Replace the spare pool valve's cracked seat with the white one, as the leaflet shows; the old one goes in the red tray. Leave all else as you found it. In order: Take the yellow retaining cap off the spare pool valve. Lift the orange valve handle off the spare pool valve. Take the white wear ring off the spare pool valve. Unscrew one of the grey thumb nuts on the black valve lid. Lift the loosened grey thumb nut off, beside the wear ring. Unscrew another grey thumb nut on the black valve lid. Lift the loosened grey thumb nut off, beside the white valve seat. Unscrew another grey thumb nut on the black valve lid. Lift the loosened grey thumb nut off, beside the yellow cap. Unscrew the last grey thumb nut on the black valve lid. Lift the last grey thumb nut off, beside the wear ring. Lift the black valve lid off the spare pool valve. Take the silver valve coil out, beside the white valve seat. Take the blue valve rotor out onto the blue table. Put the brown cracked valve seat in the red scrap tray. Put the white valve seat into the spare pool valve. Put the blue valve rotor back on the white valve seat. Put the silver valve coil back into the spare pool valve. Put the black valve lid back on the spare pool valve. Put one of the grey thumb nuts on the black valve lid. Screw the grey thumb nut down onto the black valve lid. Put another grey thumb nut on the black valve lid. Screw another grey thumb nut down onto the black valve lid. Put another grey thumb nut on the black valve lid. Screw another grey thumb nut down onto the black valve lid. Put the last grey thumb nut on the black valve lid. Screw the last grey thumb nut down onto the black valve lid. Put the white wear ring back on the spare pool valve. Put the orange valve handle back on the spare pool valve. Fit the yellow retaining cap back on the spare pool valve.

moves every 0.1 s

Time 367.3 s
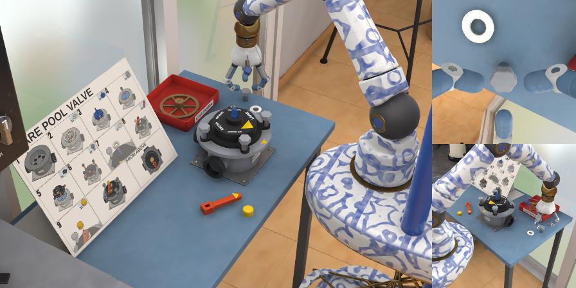C540 R519790653500600500412500548041t500472633i525514633m475514633e566680605

R500515501t500503500i497498500m502499500
R500512500t500505500i495497500m504498500
R500509500500499500500t500505500m504498500
Rt500504500i495497500m504498500
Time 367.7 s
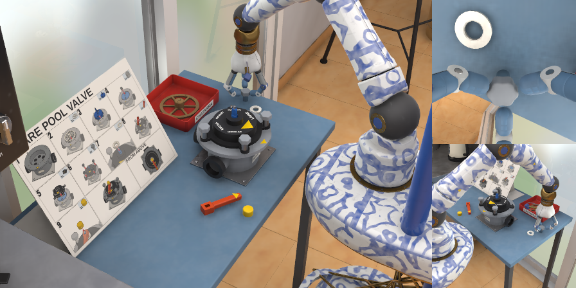C540 R519795653500600500412500548032t500477633i520512633m479512633e565683607

Rt500503500i495497500m504497500
Rt500503500i495497500m504497500
Rt500499499i499499499m504498500
Rt500501499i497498498m502499499
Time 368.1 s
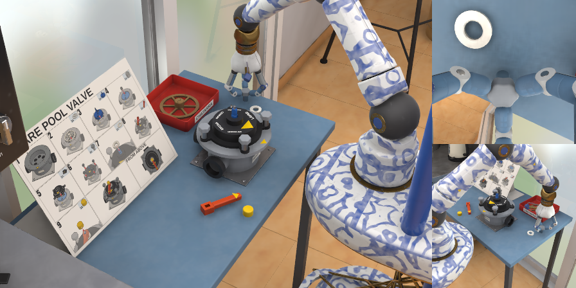C540 R519795653500600500412500548027t500477633i518510633m482510633e565683607

Rt500504497i493496495m506497496
Rt500507496i490494494m509495494
Rt500505497i492496495m507497495
R500499500i493496496m506497496
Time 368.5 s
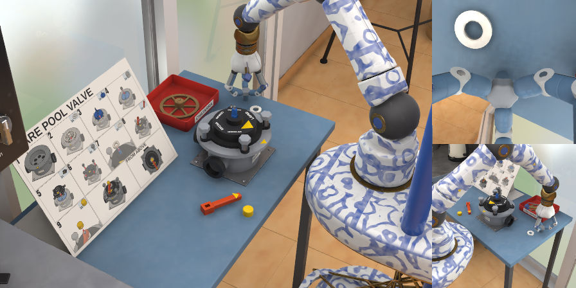C540 R519795653500600500412500548024t500478632i516509632m483510632e565683607

R500493499500499500500e505497500
R500486497500496500500
R498481491500486500500
R495478484500475500500
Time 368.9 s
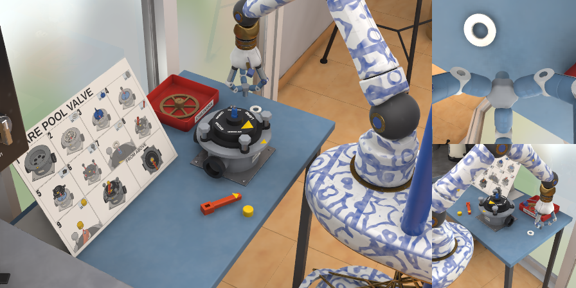C540 R518788651500600500406500534024t500479632i516509632m482510632e567680605

R495478479500463500500m507496496
R495479477499454500500t500506497i492495495m508496496
R494481476499449499500i491494494m509495495
R493482476499449499500t500507496
